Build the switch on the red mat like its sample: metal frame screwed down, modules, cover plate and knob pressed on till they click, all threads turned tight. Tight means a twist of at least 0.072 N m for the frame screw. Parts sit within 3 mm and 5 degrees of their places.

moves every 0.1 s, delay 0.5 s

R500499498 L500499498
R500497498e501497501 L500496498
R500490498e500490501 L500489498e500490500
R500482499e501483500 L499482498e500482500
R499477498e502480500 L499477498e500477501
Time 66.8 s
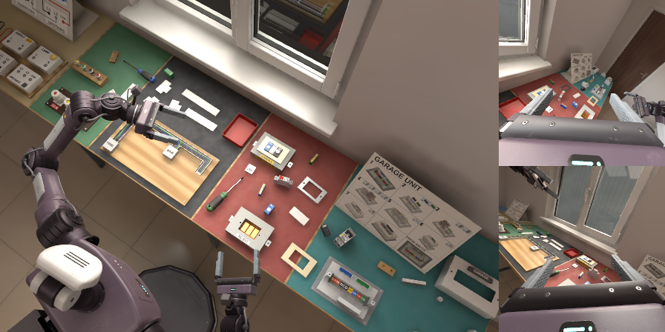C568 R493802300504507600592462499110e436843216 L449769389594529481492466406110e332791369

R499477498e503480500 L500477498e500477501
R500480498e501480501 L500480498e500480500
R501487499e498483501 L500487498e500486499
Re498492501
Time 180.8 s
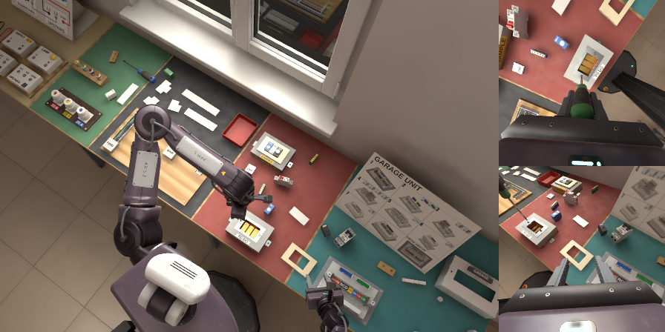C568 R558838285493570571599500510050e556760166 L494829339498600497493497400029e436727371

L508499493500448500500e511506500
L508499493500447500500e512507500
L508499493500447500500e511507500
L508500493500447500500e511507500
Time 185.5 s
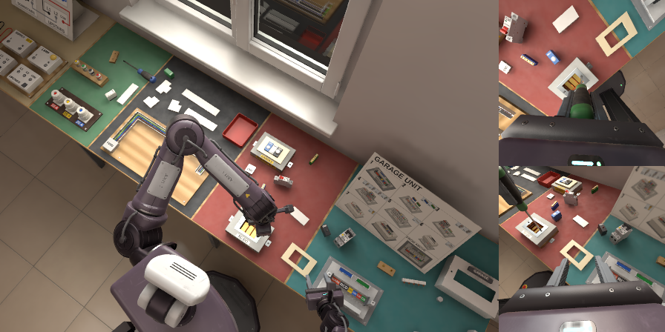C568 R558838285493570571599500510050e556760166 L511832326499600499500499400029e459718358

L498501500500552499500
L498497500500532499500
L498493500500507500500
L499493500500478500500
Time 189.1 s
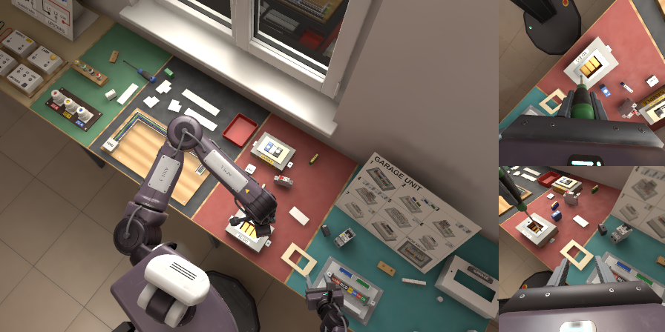C568 R558838285493570571599500510050e556760166 L512833326501600501487499599029e456737368

L499501500501557500500e503490495
L499501500500557500500
L498501500500555499500e503489493
L498501500500542499500
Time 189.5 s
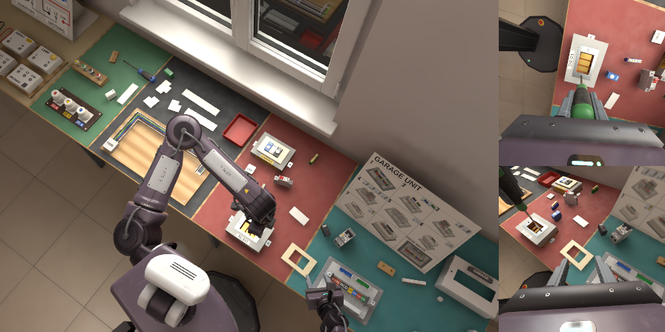C568 R558838285493570571599500510050e556760166 L512833327502600500551499586029e456733367

L498501500501528499500
L499501500501521499500
L499501500500519500500
L499501500500519500500
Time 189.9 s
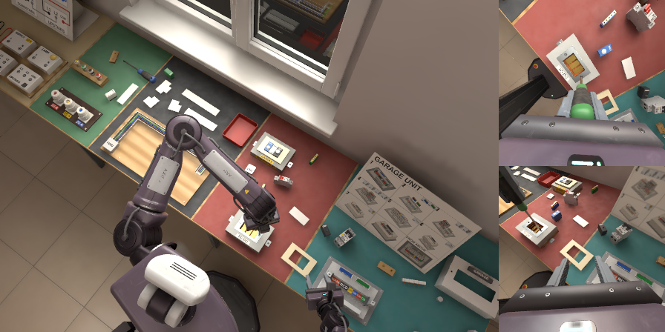C568 R558838285493570571599500510050e556760166 L512833326501600499598499517029e457729365

L498501500500522499500
L498501500500535499500e503492494
L499501500500550500500
L499501500500556500500
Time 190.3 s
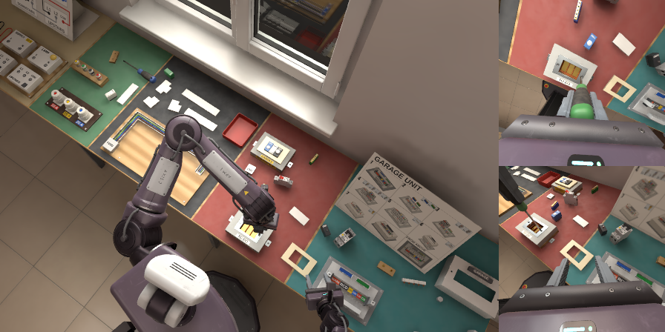C568 R558838285493570571599500510050e556760166 L511833326501600499597499475029e457726363

L498501500500554499500e505489490
L498501500500541499500
L499501500500527499500e502502500
L499501500500521500500e501508504
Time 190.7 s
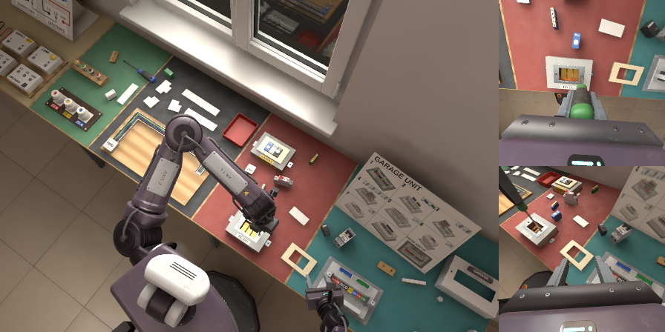C568 R558838285493570571599500510050e556760166 L511833326500600498569499427029e458722361

L499501501500520500500
L498501500500519499500
L498501500500519499500
L499501500500519499500
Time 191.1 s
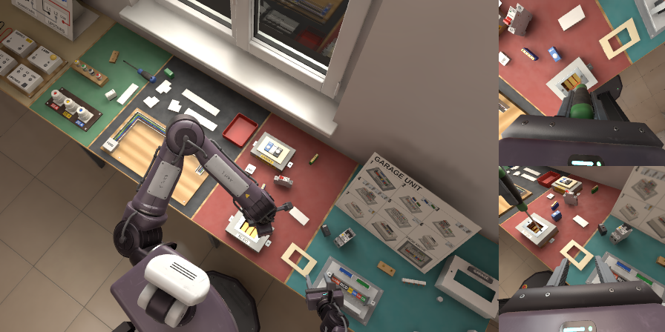C568 R558838285493570571599500510050e556760166 L511833326499600499517499402029e459718358

L499501500500519500500
L499501500500519500500e502504502
L499501500500519499500
L498501501500519499500
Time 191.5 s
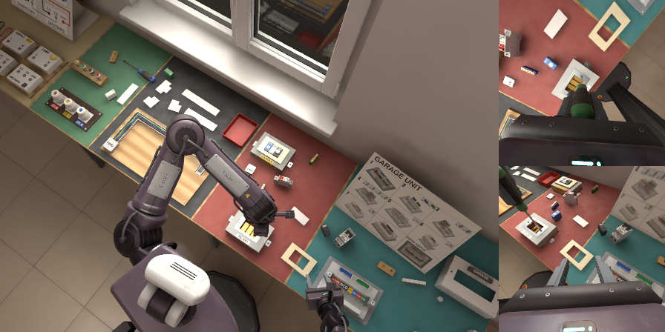C568 R558838285493570571599500510050e556760166 L511833326499600499488499401029e459719358

L498501500500522499500
L499501500500535500500e502501499
L499501500500547500500e503503500
L499501500500540500500
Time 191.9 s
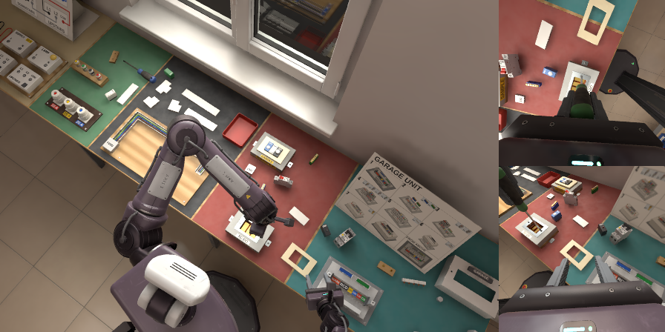C568 R558838285493570571599500510050e556760166 L511833326499600500461499408029e460719358

L499501500500527500500
L498501500500521500500e501501500
L498501500500519499500e499507505
L498501501500519499500
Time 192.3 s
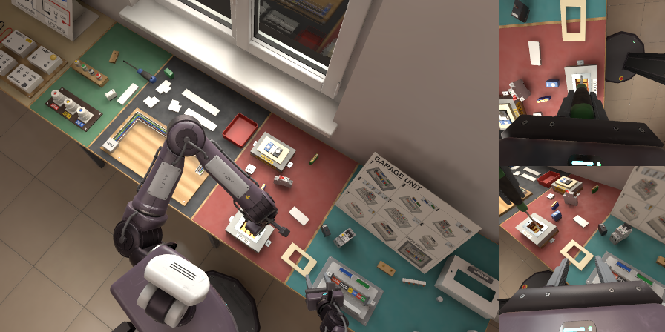C568 R558838285493570571599500510050e556760166 L511833326499600500425499434029e460718357

L499501501499518500500
L499497500500511500500
L499493499500503500500
L498493500500493500500
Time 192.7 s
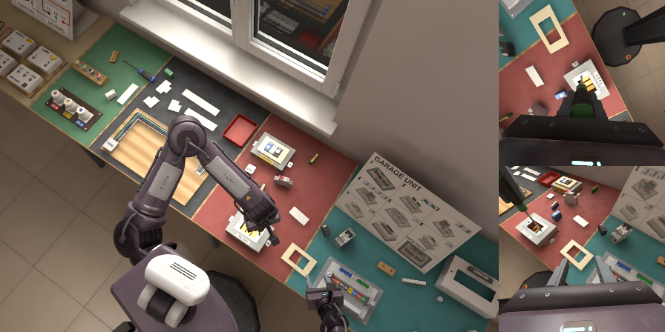C568 R558838285493570571599500510050e556760166 L511833326499600501404499471029e461717357

L498497500500485500500
L498499500500482500500
L499499500500481500500
L499499500500481499500
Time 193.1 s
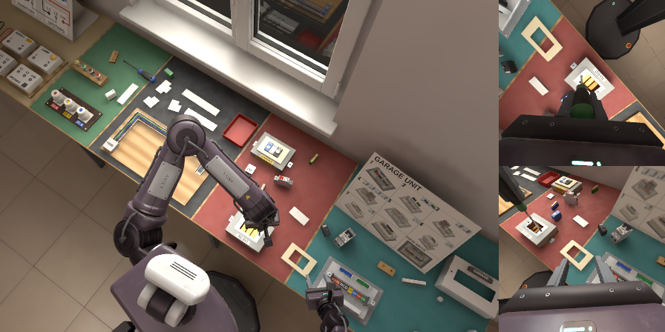C568 R558838285493570571599500510050e556760166 L511832327499600501400499490029e460718357

L498499500500479499500
L498500500500466500500
L498500500500451500500
L499499500500445500500
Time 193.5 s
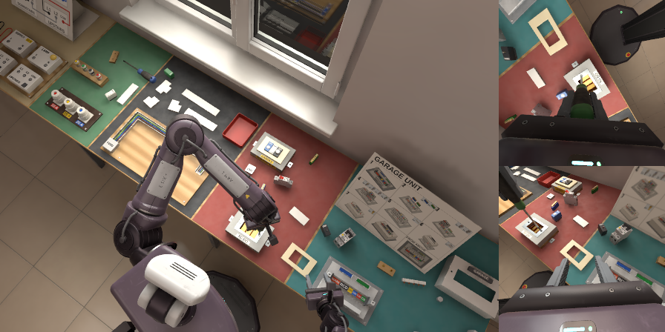C568 R558838285493570571599500510050e556760166 L511831326499600501405499469029e459718358

L499499500500444500500e498512507
L499500500500444500500
L498500499500446499500
L498499499500460499500e498507504
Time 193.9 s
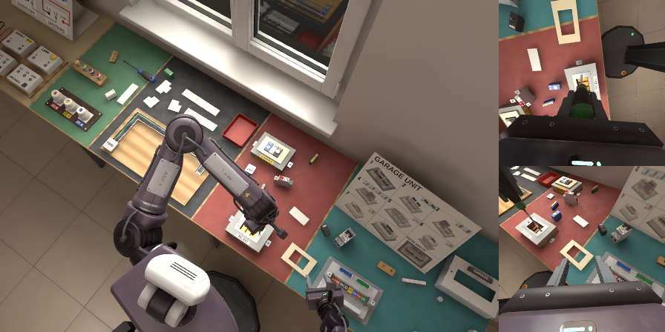C568 R558838285493570571599500510050e556760166 L511831326499600500437499423029e458723362

L498499500500474500500
L499499500500480500500
L499499500500481500500
L499499500500482500500
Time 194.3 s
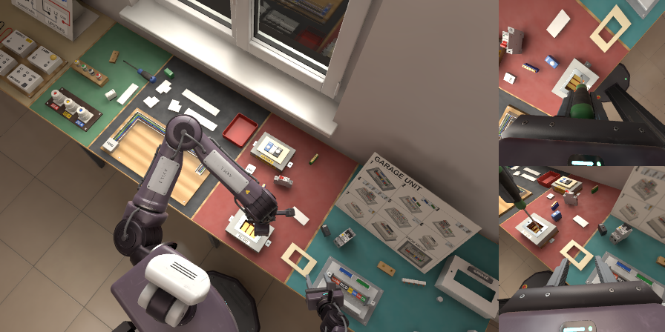C568 R558838285493570571599500510050e556760166 L512831326499600499506499400029e457727364

L499500500499479500500
L499500500499465499500e498500501
L498499500500454500500
L498499500500462500500
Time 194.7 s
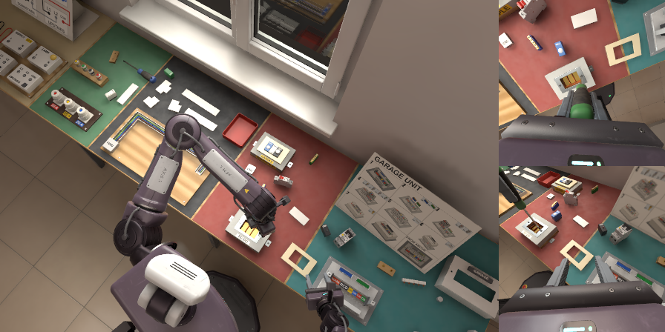C568 R558838285493570571599500510050e556760166 L511831326500600499546499411029e456730366

L499499500500474500500
L498499500500480500500
L499499500500481500500
L499500500500482500500
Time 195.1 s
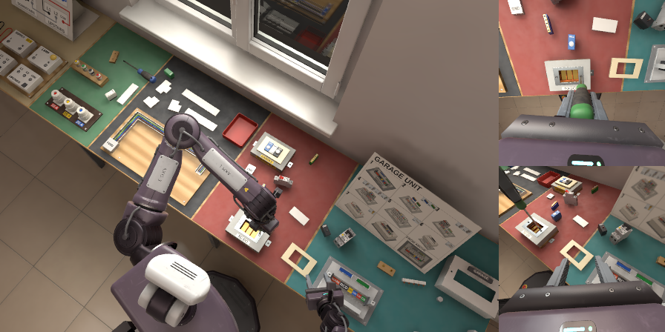C568 R558838285493570571599500510050e556760166 L512831326501600498580498440029e455731366

L498500500500479500500e501502500
L498499500500466500500
L499499500500452500500e500504502
L499499500500445499500e501497499
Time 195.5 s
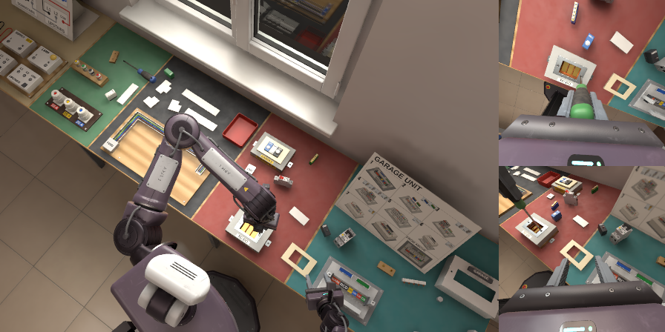C568 R558838285493570571599500510050e556760166 L511831326501600499597498478029e455733367

L498499500500446500500
L498499500500460500500
L499500501500474500500e501503501
L499499500499480500500e501498499
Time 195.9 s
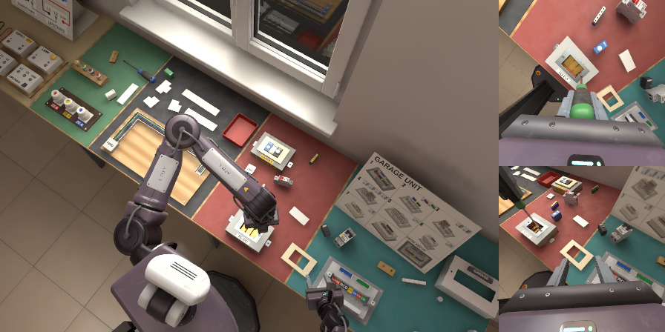C568 R558838285493570571599500510050e556760166 L512831326502600499597499522029e455735368

L499499500499481500500e501492497
L498499500500482500500
L498499500500479499500e501500499
L498500500500465499500
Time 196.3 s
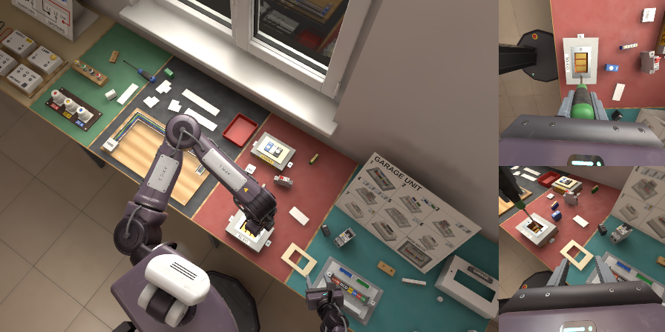C568 R558838285493570571599500510050e556760166 L512831327502600501558498582029e455736368

L498500500500455500500
L498504500500469500500e504507500
L499507500e504504499
L499505500500499500500e503502499
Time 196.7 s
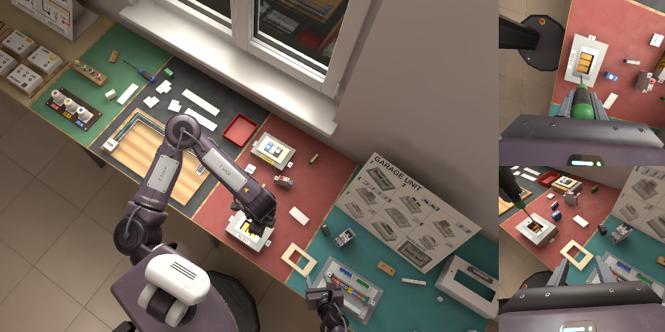C568 R558838285493570571599500510050e556760166 L512831326502600501535499594029e456734367

hold
hold
hold
L499501500500524500500
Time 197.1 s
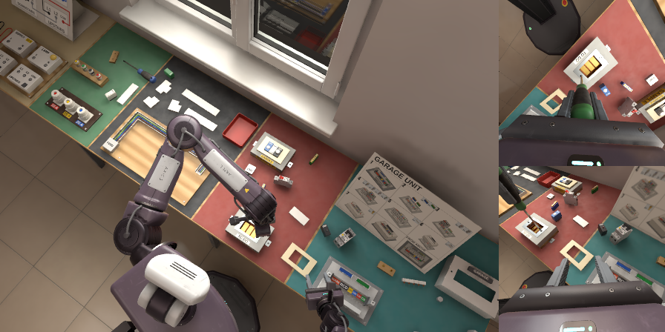C568 R558838285493570571599500510050e556760166 L511832326501600502487499599029e456737368

L499501500500548500500
L498501500500556499500e499490497
L498501500500557499500
L499501500501558500500
L499501500501558500500e503490495
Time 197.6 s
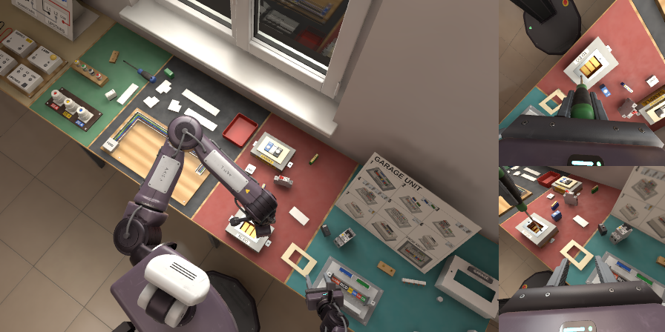C568 R558838285493570571599500510050e556760166 L512833326501600501487499599029e457737368

L498501500500557499500
L498501500500557499500e502488494
L499501500501558499500
L499501500501558500500
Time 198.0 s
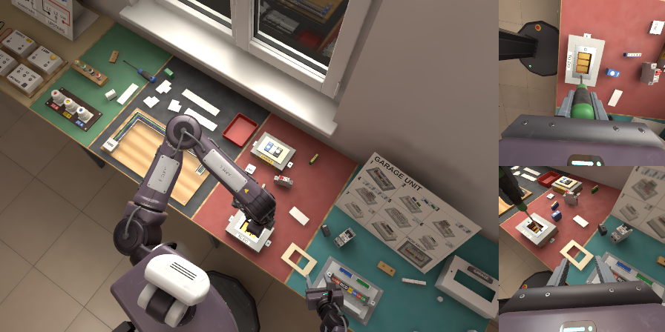C568 R558838285493570571599500510050e556760166 L512833326502600500560499580029e456733367

L499501500501557500500e504489493
L498501500500557499500
L498501500500558499500e504487491
L498501500500558499500
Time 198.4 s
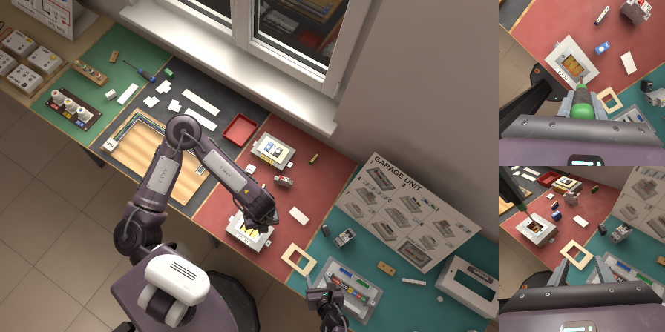C568 R558838285493570571599500510050e556760166 L511833326501600499600499506029e457728365

L499501500500557500500
L499501500500555500500e504498496
L499501500500541499500
L498501500500527499500
